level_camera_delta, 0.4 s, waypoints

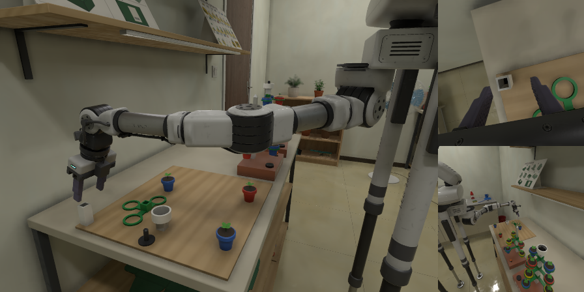R -359 328 614, -31 94 14, 42 0 91, 60. Base. Camera 434, 0 30 95, 100 -1 0

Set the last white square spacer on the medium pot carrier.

R485507490501502503500 B500500500
